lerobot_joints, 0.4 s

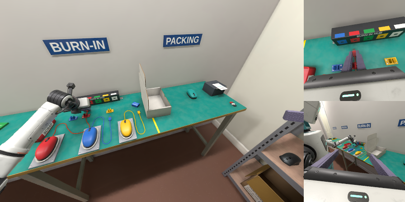R joints -28 47 74 123 -36 91 -25, 262 -313 1115, 40 90 -18, 86 -44 -26, 128. L joints 37 41 -24 88 -152 76 34, 642 415 825, 60 19 -78, 30 -95 0, 14. Torso joints 298. Camera 156 -1 1279, 78 -1 -63, -1 -100 0
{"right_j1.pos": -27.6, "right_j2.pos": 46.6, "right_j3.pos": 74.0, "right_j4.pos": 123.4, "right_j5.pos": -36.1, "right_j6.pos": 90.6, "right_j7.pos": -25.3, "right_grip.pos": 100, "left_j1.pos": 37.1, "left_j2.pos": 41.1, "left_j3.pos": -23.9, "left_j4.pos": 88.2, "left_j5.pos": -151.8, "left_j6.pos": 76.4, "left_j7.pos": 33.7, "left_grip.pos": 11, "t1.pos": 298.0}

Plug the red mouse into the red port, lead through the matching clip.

{"right_j1.pos": -27.6, "right_j2.pos": 46.6, "right_j3.pos": 74.0, "right_j4.pos": 123.4, "right_j5.pos": -36.1, "right_j6.pos": 90.6, "right_j7.pos": -25.3, "right_grip.pos": 100, "left_j1.pos": 42.5, "left_j2.pos": 38.6, "left_j3.pos": -25.3, "left_j4.pos": 83.7, "left_j5.pos": -152.0, "left_j6.pos": 77.5, "left_j7.pos": 32.0, "left_grip.pos": 0, "t1.pos": 298.0}
